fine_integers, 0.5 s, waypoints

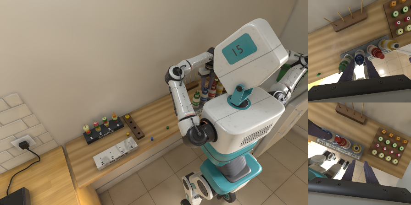R 364 -300 157, 13 5 -99, 37 -93 0, 34. L 395 -107 129, 0 0 -100, -14 -99 0, 40. Base. Camera -282 566 921, 65 -28 -71, -43 -90 -4
36397,-29980,15650,-30521,-5894,-2186,3356,39482,-10700,12915,31326,-2224,12,4023,0,0,0

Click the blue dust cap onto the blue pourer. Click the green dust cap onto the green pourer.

34872,-23371,14177,-29767,-7778,-2496,3356,38848,-7718,17600,31327,-2216,6,4023,-14,0,1
